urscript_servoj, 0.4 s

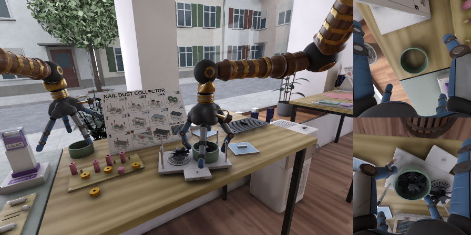R joints 61 56 -116 123 48 -90 26, 461 -159 63, 0 0 -100, 71 70 0, 111, tips 0 -65 179, 143 0 160, 0 65 179, -145 0 159. L joints 34 67 -88 58 75 -74 44, 844 264 94, 5 -13 -99, -94 -33 0, 195, tips 0 111 179, 144 0 160, 0 -109 179, -144 0 159. Torso joints 481. Base. Camera 8 219 378, 83 -47 -31, -51 -86 -6
servoj([1.0586, 0.9792, -2.0247, 2.1512, 0.8363, -1.5714, 0.4560]) # right
rq_move(110) # right
set_thumb([0.000, -0.065, 0.179]) # right
set_index([0.143, 0.000, 0.160]) # right
set_middle([0.000, 0.065, 0.179]) # right
set_ring([-0.145, 0.000, 0.159]) # right
servoj([0.5995, 1.1713, -1.5386, 1.0160, 1.3119, -1.2862, 0.7606]) # left
rq_move(0) # left
set_thumb([0.000, 0.111, 0.179]) # left
set_index([0.144, 0.000, 0.160]) # left
set_middle([0.000, -0.109, 0.179]) # left
set_ring([-0.144, 0.000, 0.159]) # left
set_torso([0.481])
set_base([0.000, 0.000, 0.0000])

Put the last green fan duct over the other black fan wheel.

servoj([1.0606, 0.9893, -2.0063, 2.1688, 0.8541, -1.5878, 0.4572]) # right
rq_move(108) # right
set_index([0.146, 0.000, 0.157]) # right
set_middle([0.000, 0.066, 0.179]) # right
set_ring([-0.146, 0.000, 0.158]) # right
servoj([0.5971, 1.1695, -1.5380, 1.0105, 1.3113, -1.2841, 0.7576]) # left
rq_move(25) # left
set_thumb([0.000, 0.097, 0.179]) # left
set_index([0.146, 0.000, 0.158]) # left
set_middle([0.000, -0.097, 0.179]) # left
set_ring([-0.146, 0.000, 0.158]) # left
set_base([0.000, 0.000, -0.0001])
